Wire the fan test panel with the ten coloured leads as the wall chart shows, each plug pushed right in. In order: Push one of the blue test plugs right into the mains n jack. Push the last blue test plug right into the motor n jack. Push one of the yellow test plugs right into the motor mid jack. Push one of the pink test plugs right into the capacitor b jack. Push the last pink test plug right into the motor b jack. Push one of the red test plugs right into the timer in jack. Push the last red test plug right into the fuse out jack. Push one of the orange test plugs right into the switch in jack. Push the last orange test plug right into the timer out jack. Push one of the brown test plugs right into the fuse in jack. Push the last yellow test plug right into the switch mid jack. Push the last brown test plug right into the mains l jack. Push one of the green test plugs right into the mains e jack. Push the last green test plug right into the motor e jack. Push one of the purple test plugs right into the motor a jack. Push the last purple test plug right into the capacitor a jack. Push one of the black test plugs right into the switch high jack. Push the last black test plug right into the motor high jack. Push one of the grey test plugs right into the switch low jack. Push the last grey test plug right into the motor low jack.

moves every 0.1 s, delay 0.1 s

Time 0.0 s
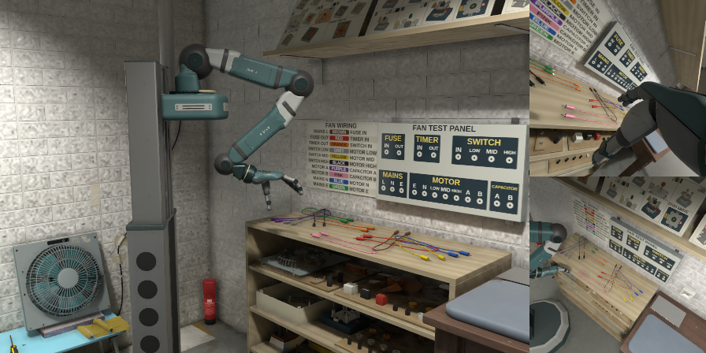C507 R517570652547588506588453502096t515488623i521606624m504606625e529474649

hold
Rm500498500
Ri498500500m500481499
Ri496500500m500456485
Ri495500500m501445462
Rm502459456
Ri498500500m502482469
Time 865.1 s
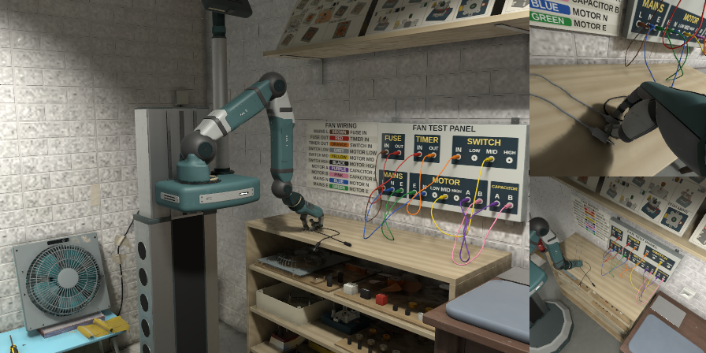C507 R545606696502587550600501495008t516530624i516563625m506544574e508475664

Rt499504500i500496500
Rt499505500i500496500
Rt499506499i501496500
Rt499506499i501495500
Rt499503499i500498499
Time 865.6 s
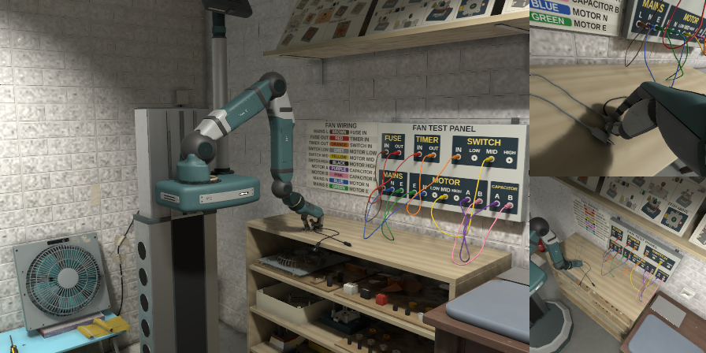C507 R545606696502587550600501495002t517534625i516558626m506544574e508475664

Rt499507498i501494498m500500499
Rt499511497i501490497m500500497
R501501501497497500500t499512497
R503500502491492500500m500500497
R505500503487488499500m500500497
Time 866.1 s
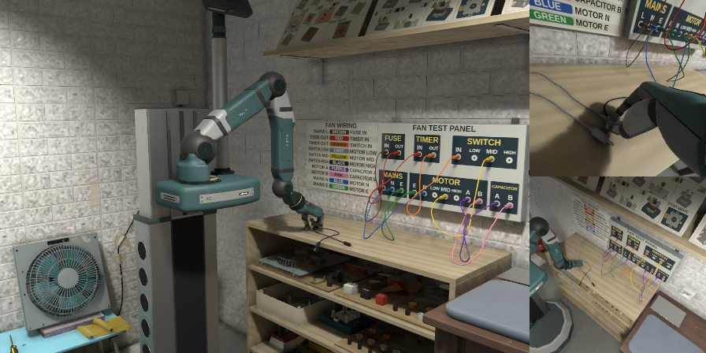C507 R545606696501588547600500498000t517535625i516557626m506544572e507474664

R505500503487487499500i502490497m500500497
R505500503487486499500m500500497
R505501504487485498500
R505501504488485497500t500512496m500500497
R504501503489485497500
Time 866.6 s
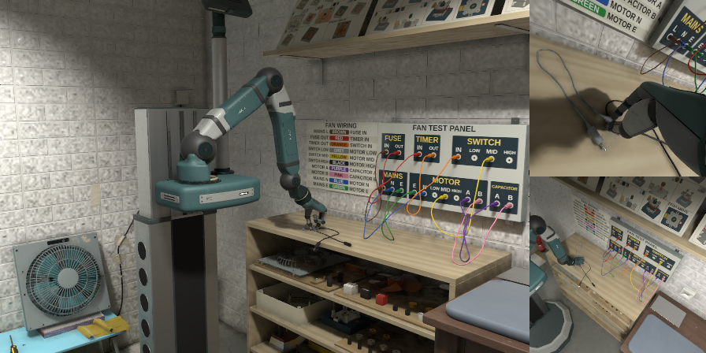C507 R548606697495597524597500523000t516535625i517556626m506544568e505471663

R504501503489485497500i501490496m500500497
R504502503489485496500
R503502503490484495500m500501498
R502502502490484495500
R502502502490484494500
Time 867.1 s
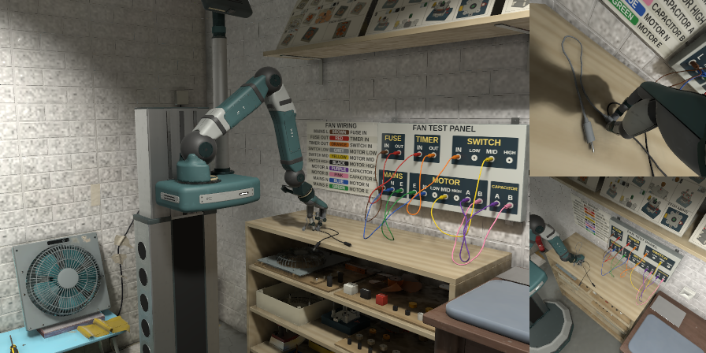C507 R550606698499600503587500550000t515536625i516556625m507545564e504470663

R502502503491484494500
R502502503491484493500
R502502502491484492500
R502502502492485492500
R502502502492485491500
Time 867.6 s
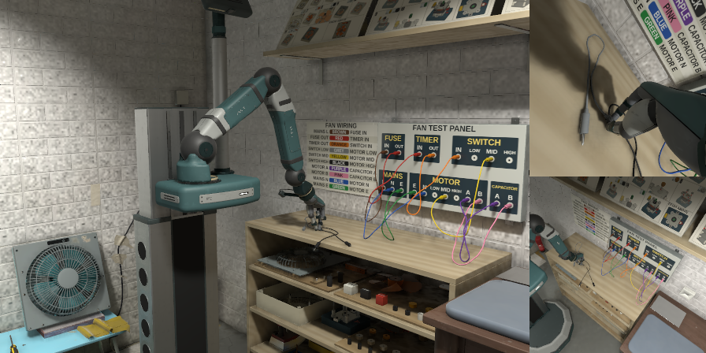C507 R551606698513598488569500573000t515536625i516556625m507545564e503471665

R502502502493485490500
R502502502493485490500
R501502501493485489500
R501502501493486489500
R501503501494487488500
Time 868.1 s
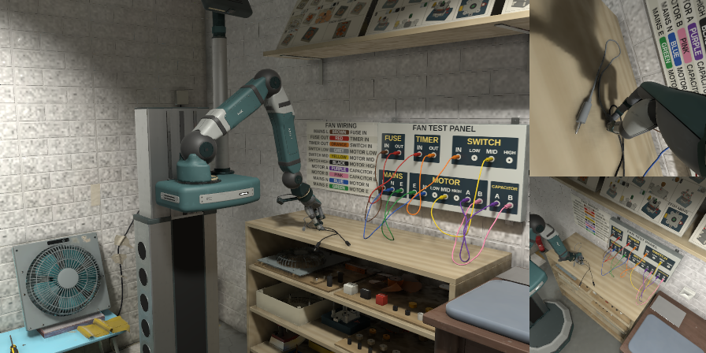C507 R553606699535592482546500589000t515536625i516556625m507545564e503472667

R501503501495487487500
R501503501495488486500
R501504500495489486500
R500504500496489485500
R501504500496490484500
